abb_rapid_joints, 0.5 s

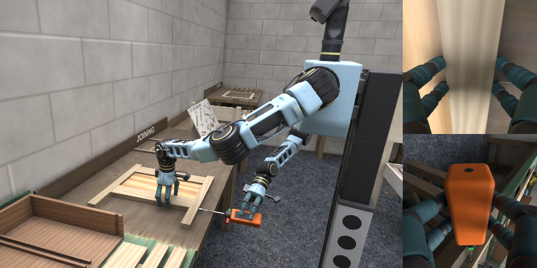R joints 7 11 -74 86 33 -24 -37, 231 192 794, 10 82 -57, -10 58 81, 34, tips 19 -26 131, 19 25 131, -19 25 130, -19 -25 131. L joints 48 30 -64 59 62 -71 -56, 540 237 805, 2 -7 -100, -17 98 -8, 52, tips 19 34 130, 19 -35 131, -19 -35 131, -19 34 131. Torso joints 796. Base. Camera 52 1021 1376, 39 -87 -31, -90 -43 4
T_ROB_R: MoveAbsJ [7.4,11.5,-74.2,86.3,33.1,-24.4,-36.7], vmax, fine, tool0;
T_ROB_R: g_MoveTo 34.2;
T_ROB_R: Set_thumb [18.6,-25.6,130.5];
T_ROB_R: Set_index [18.6,24.9,130.7];
T_ROB_R: Set_middle [-18.6,25.2,130.4];
T_ROB_R: Set_ring [-18.6,-25.2,130.6];
T_ROB_L: MoveAbsJ [48.1,30.3,-64.4,59.0,61.8,-70.9,-56.0], vmax, fine, tool0;
T_ROB_L: g_MoveTo 52.4;
T_ROB_L: Set_thumb [18.9,33.8,130.1];
T_ROB_L: Set_index [18.6,-34.8,130.8];
T_ROB_L: Set_middle [-18.6,-34.8,130.9];
T_ROB_L: Set_ring [-18.6,34.0,131.1];
Set_torso [795.9];
Set_base [0.0,0.0,0.0];

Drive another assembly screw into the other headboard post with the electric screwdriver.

T_ROB_R: MoveAbsJ [9.3,11.3,-75.2,85.2,36.0,-22.9,-37.6], vmax, fine, tool0;
T_ROB_R: g_MoveTo 19.4;
T_ROB_R: Set_thumb [19.2,12.8,111.3];
T_ROB_R: Set_index [17.6,-28.7,83.0];
T_ROB_R: Set_middle [-19.6,-27.9,83.4];
T_ROB_R: Set_ring [-18.6,28.7,85.7];
T_ROB_L: MoveAbsJ [48.1,30.1,-64.8,59.2,61.4,-71.3,-55.4], vmax, fine, tool0;
T_ROB_L: g_MoveTo 37.9;
T_ROB_L: Set_thumb [18.8,-8.1,111.1];
T_ROB_L: Set_index [18.6,23.6,95.0];
T_ROB_L: Set_middle [-18.6,24.2,92.9];
T_ROB_L: Set_ring [-18.6,-24.6,93.4];
